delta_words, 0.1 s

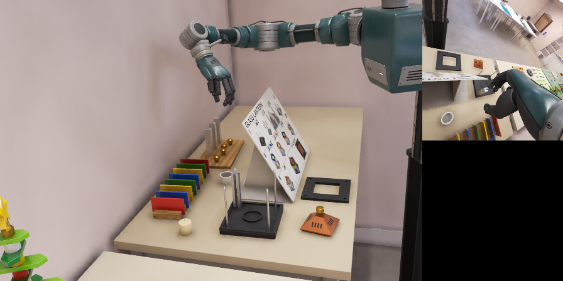R 1 389 1340, 1 100 0, 56 -1 -83, 38, tips 14 20 124, 24 73 125, 6 73 125, -10 40 66, -22 39 60. Base. Camera 714, -3 36 93, 100 9 0

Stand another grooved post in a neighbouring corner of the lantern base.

R left 12 down 30 away 55 cw 10 close 1t500500499i500500500m500500500r500501500l500500500 B500500500
